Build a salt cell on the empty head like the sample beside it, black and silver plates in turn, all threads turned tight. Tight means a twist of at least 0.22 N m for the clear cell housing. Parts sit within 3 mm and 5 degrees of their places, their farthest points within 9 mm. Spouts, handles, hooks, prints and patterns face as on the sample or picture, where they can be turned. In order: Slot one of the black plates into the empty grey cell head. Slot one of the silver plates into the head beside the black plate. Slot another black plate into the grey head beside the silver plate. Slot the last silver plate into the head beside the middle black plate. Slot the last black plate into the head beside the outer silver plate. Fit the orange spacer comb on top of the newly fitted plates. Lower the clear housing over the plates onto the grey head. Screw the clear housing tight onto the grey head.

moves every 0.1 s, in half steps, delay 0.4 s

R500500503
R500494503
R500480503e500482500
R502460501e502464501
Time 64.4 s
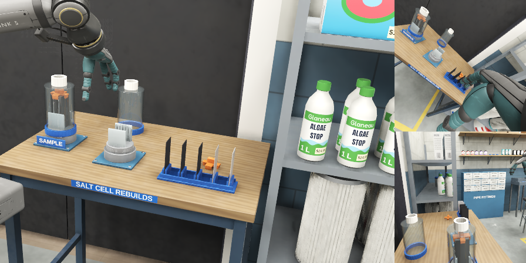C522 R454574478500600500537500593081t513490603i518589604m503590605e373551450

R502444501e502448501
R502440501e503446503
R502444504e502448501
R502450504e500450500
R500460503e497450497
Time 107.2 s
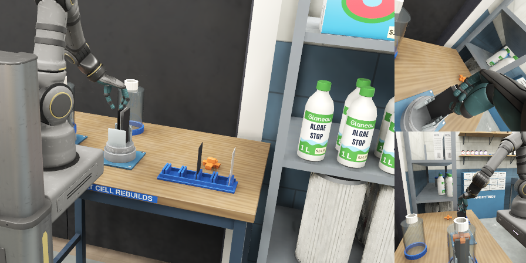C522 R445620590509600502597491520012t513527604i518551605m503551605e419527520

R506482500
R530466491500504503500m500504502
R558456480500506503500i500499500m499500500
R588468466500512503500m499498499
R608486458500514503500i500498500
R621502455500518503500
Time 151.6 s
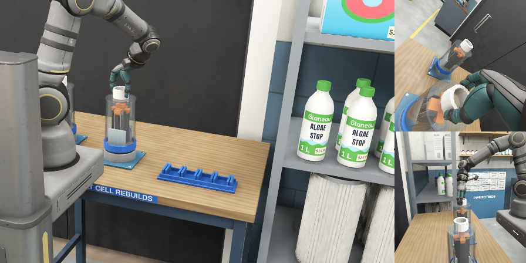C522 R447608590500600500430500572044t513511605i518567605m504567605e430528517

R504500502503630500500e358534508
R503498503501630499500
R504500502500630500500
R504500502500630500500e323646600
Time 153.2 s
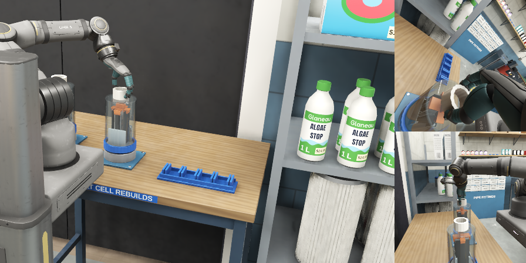C522 R448609591500600500573500432044t513511605i518567605m504567605e372566548

R500500500501602501500e581468515
R500500500501574501500e559468503
R499500501501540501500
hold
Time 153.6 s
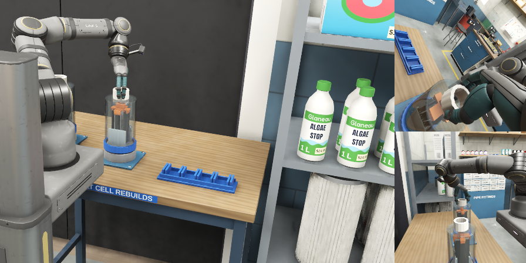C522 R449609590500600500496500400044t513511605i518567605m504567605e393562561

hold
hold
R500502503t501523495i499485498m501490498
Rt500508499i500495499m500496499
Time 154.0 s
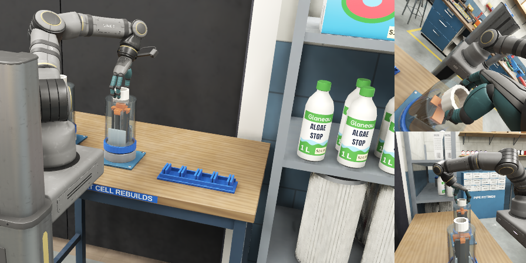C522 R448609590500600499463500407044t512511604i518567605m503568605e400558561

R498502504t500499500i500501500m500501500
Rt500499500i500501500m500501500
R500500503t500498500i500502500m500502500
R500498503503496500500t500498500i500502500m500502500
R500498503501484499500t500494500i500505500m500505500
R501498501501466499500t500492500i499509500m500509500e486490488
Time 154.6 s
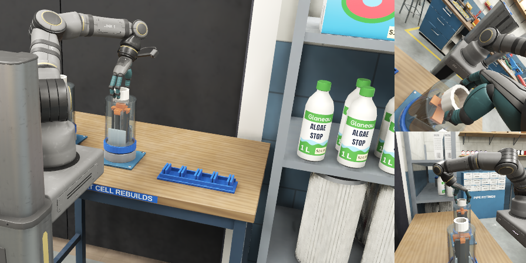C522 R448609590500600499463499407047t513509604i518569605m504569605e400558561

R500500500500432500500t500494500m500507500
R500500500500400500500t500498500i500503500m500502500
R500500500500378500500i500499500e437464446
R500498503500372500500i500498500
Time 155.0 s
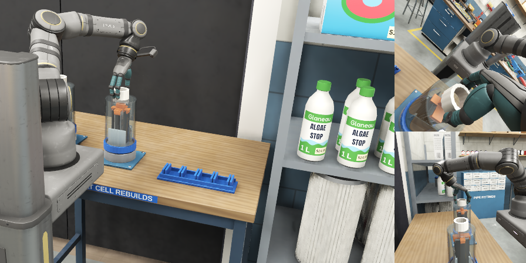C522 R448609591500600500467500406054t512506604i518572605m504573605e400558561

R501498501500370500500
R501498501499370499500e456440402
R500500500499370499500
R500500500500370500500
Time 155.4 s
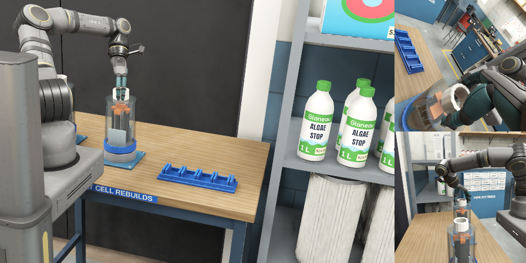C522 R448609591500600501523501403062t512502604i518577605m504577605e393554556

R500500500500370500500
R500500500501370499500
R500502500501372499500
R499504501500372500500
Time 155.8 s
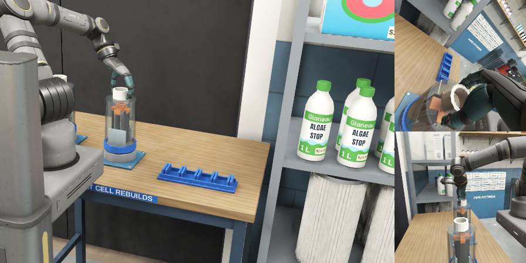C522 R448609591500600500585500447062t512502604i518577605m504576605e385544540

R499504501500376500500
R499502501500382500500
R500502500501392499500
R501500501501402499500
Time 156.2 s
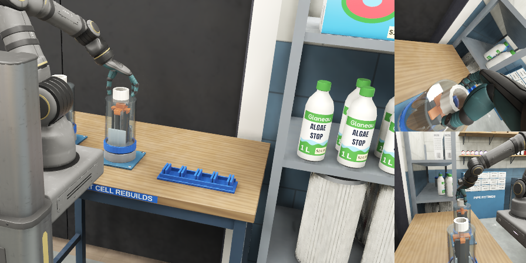C522 R448609591500600501598500521062t512502604i518577605m504576605e389533520

R503500500501408499500
R503500500499410499500
R504500499499408499500
R503500500499404499500
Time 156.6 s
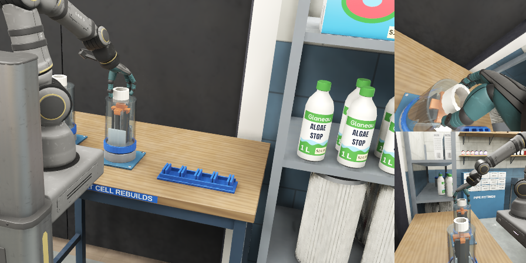C522 R447609590499600500562500579062t512502604i518577605m504576605e402527506

R504500502501394499500
R504500502503382500500
R504498502503374500500
R504498502501370501500
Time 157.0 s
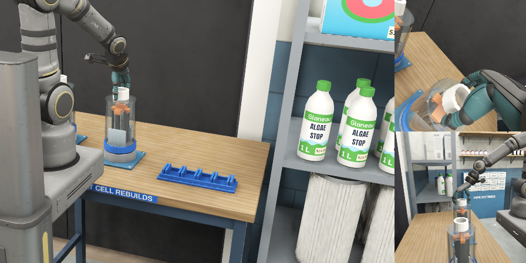C522 R447610590500600499513501599062t512502604i518577605m504576605e414526502

R503500500500370500500
R501502499500370500500
R501502499500370500500
R501500499500370500500
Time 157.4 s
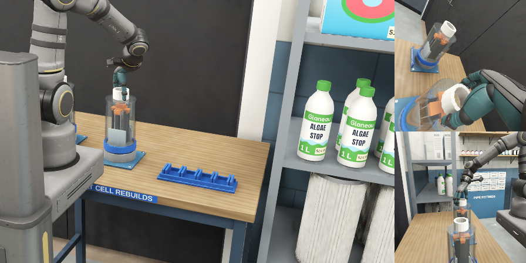C522 R448609590500600500439500579062t512502604i518577605m504576605e422527517

R501500501500370500500
R501500501500372500500
R501500501500372500500
R500500500497374500500
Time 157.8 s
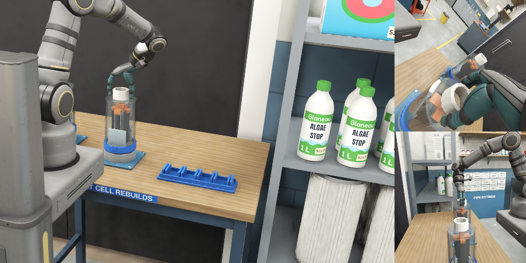C522 R448610590500600501403500523062t512502604i518577605m504576605e427531530

R500500500499390499500
R500502500499408499500e504510513
R500502500500424500500e537506493
R503500500500432500500t500505500i500495500m500495500e562506482
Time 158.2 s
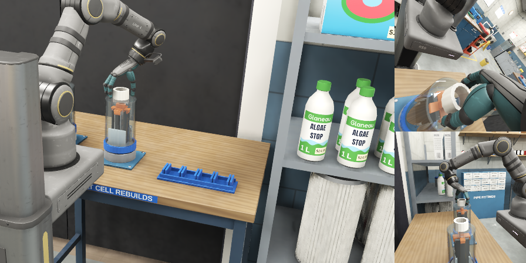C522 R448610590500600501414500449062t512502604i518577605m504576605e430538542

R504498502500442500500e570510479
R501496501500454500500t500505500i500495500m500495500e556512484
Rt500505500i500495500m500495500
R499498501t500504500i500495500m500495500
